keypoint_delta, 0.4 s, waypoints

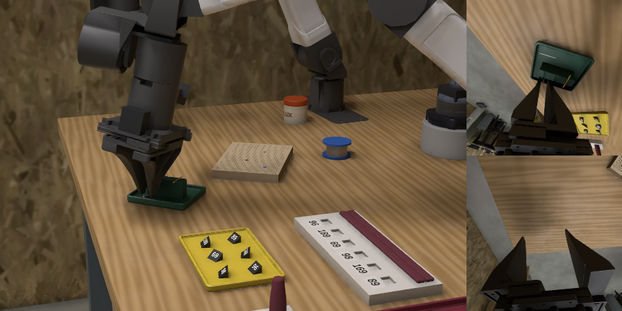R -137 258 1276, 2 100 -2, 39 -2 -92, 75. L -109 352 938, -22 97 -8, 92 18 -35, 13. Camera 373, 0 31 95, 100 0 0

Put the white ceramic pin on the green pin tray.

L500502500495498502503500499
